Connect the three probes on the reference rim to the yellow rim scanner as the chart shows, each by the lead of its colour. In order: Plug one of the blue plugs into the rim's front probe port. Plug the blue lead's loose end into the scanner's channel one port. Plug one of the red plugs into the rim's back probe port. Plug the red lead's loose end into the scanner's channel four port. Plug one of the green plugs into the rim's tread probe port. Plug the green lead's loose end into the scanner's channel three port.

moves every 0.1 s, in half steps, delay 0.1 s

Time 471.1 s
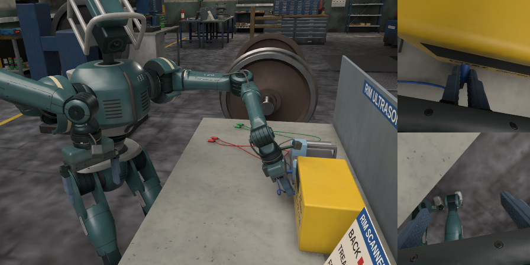C523 R433614423501600501430501429110e361537430 L570651477545589491480500402013e537578553

L497500501
hold
hold
L497500501502500501514
hold
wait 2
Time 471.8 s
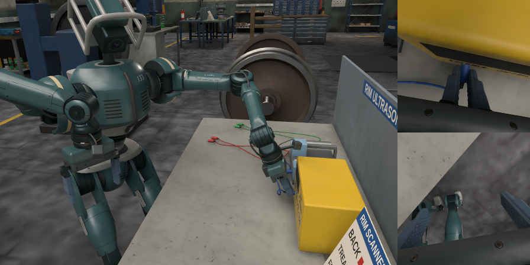C523 R433614423501600501430501429110e361537430 L570651477545589491479501402013e537578553

hold
hold
hold
hold
L495494504
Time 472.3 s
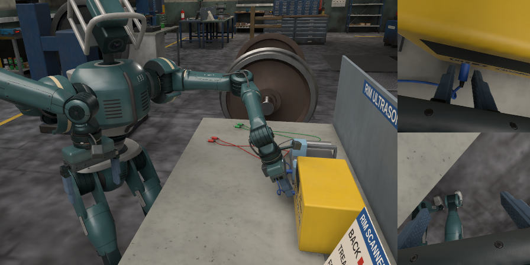C523 R433614423501600501430501429110e361537430 L570652477545589491479501402027e537578553

L483484514
L472478530498494499500
L464476551498486499500
L463478560500478500500
L466484559502468501500
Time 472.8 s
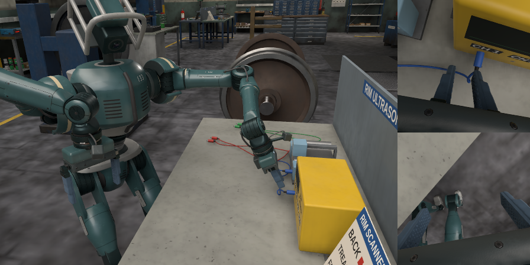C523 R433614423501600501430501429110e361537430 L563646486546588493486500401027e539575560

L472490553500464500500
L474492548500462500500
L475492546502462501500
L477492547502462501500
L478494545501462498500
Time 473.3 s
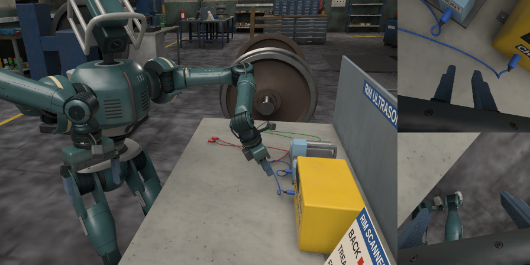C523 R433614423501600501430501429110e361537430 L555644500545589510521500402027e539573566

L478494545501462498500
L478496545500462500500
L478496545500462500500e501494512
L480496546500464500500
L480496546500464500500
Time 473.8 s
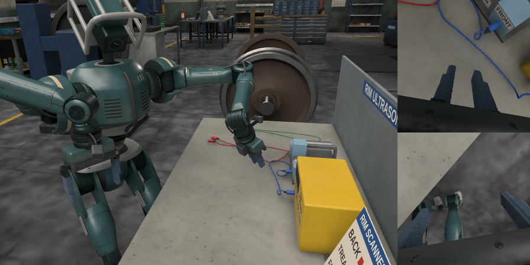C523 R433614423501600501430501429110e361536430 L549642513539588525555500416027e540573569

L479496548502462501500
L479496548502462501500
L480498546500462500500
L480498546500464500500
L479498548500464500500
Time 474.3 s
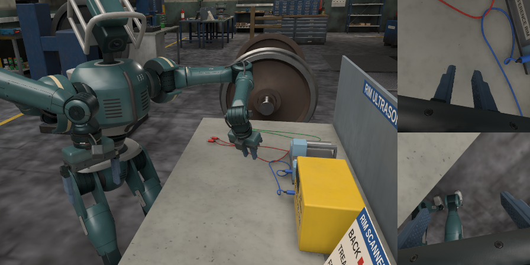C523 R433614423501600501430501429110e361536430 L543641526528588538581500441027e540573576

L479498548500462500500
L480498546500462500500
L480498546502462501500
L480498546502464501500
L479500548500462500500
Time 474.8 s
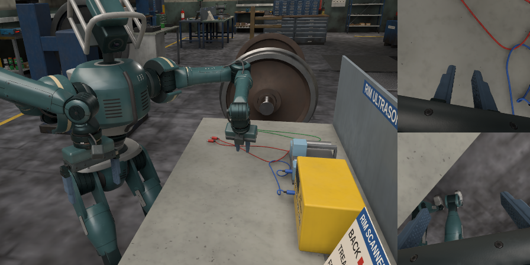C523 R433614423501600501430501429110e361536430 L538641539512588545596500473027e539575586

L479500548500462500500
L482498547500464500500
L482498547500464500500
L479500548502462501500
L479502548502462501500
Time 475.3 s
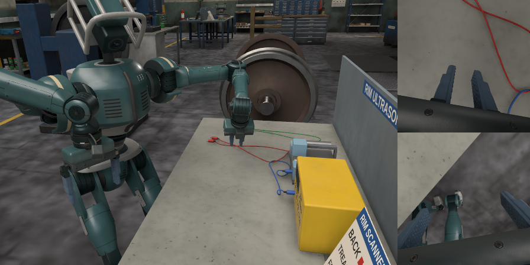C523 R433614423501600501430501429110e361536430 L532640552496589546600500509027e536576599

L482500547501464498500
L482500547501464498500
L480502546500462500500
L479502548500462500500
L481502549500464500500
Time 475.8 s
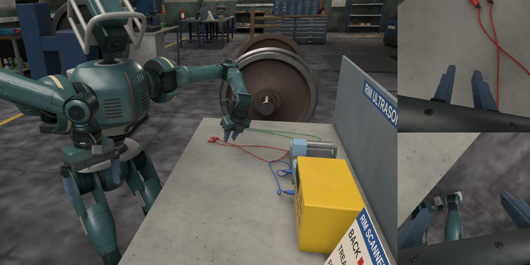C523 R433614423501600501430501429110e361536430 L526641565480589542590500544027e529578614

L482502547502462501500
L480504546502462501500
L480504546500464500500e448510554
L482504547500464500500e442514553
L482504547500464500500
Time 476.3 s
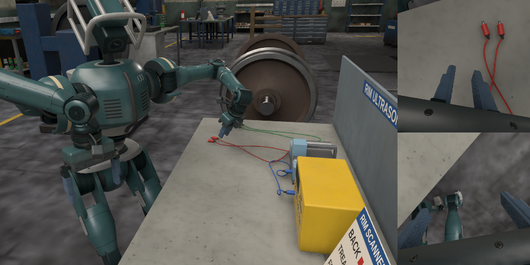C523 R433614423501600501430501429110e361537430 L521642578466588532568500573027e516580629

L480506546500462500500
L478508549502462501500
L477508551500464500500
L478512554500468500500e433490536
L475518559500472500500e433474532
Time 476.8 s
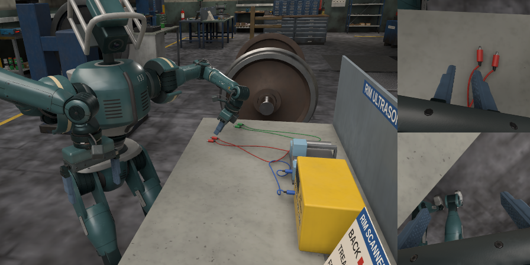C523 R433614423501600501430501429110e361536430 L515644592457589518538500592027e498582642

L475522555500480500500e444474524
L482524538500490500500
L491520520
L496510507
hold
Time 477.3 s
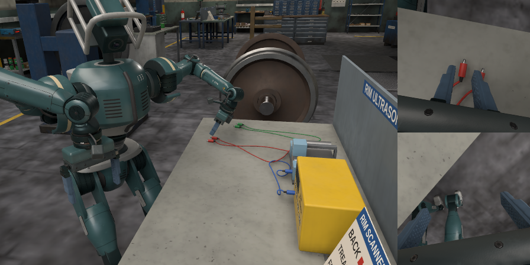C523 R433614423501600501430501429110e361536430 L510649602455588512526500596027e485577647

hold
hold
L497512501
L496524503500498500500
L495530504503496499500
L496534503
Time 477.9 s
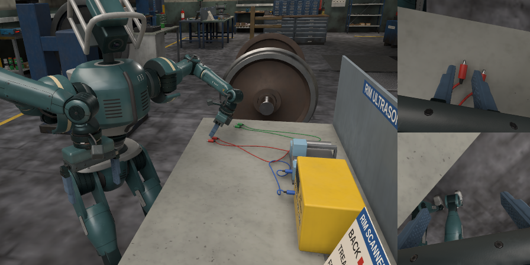C523 R433614423501600501430501429110e361536430 L509652603455588512526500597027e486577647

L497532501500498500500
L499526502
L499516502
L500510500
hold
